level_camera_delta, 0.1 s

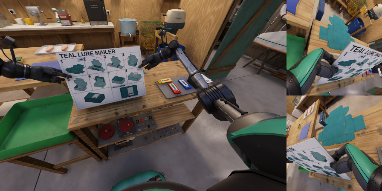R -13 290 546, -78 37 -50, -28 50 82, 0, tips 16 37 124, 25 49 125, 6 50 123, -10 43 56, -22 42 51. L -374 289 423, 93 36 9, 28 -50 -82, 0, tips 15 -38 124, 23 -50 124, 7 -50 125, -10 -42 57, -22 -41 51. Base. Head -19 40. Camera 501, 2 70 71, 100 -3 0

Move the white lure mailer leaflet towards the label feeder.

R503497499500500501500t503526488i494484492m499491495r500499500l501500500 L502498500500501500500t503475489i498509496m497514492r500498499l500499499 B500500500
